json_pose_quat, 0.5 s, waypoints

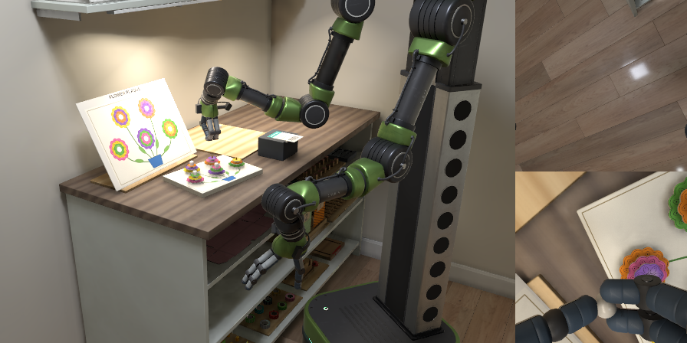R 520 -399 896, 0 0 -100, -13 99 -1, 3, tips 0 -11 129, 12 8 130, -12 10 131. L 566 326 765, 32 -11 -94, -95 -7 -31, 126, tips 0 75 145, 12 -74 147, -12 -74 147. Base. Camera 1011 1373 1538, -33 -86 -39, -94 35 1
{"right": {"position": [0.520, -0.399, 0.896], "rotation": [0.001, -0.065, 0.998, -0.003], "gripper": 0.003, "thumb": [0.000, -0.011, 0.129], "index": [0.012, 0.008, 0.130], "middle": [-0.012, 0.010, 0.131]}, "left": {"position": [0.566, 0.326, 0.765], "rotation": [0.071, -0.716, 0.677, -0.156], "gripper": 0.126, "thumb": [0.000, 0.075, 0.145], "index": [0.012, -0.074, 0.147], "middle": [-0.012, -0.074, 0.147]}, "base": [0.000, 0.000, 0.000]}

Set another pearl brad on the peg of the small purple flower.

{"right": {"position": [0.531, -0.351, 0.892], "rotation": [0.001, -0.065, 0.998, 0.001], "gripper": 0.000, "thumb": [0.000, -0.007, 0.127], "index": [0.012, 0.005, 0.129], "middle": [-0.012, 0.006, 0.129]}}
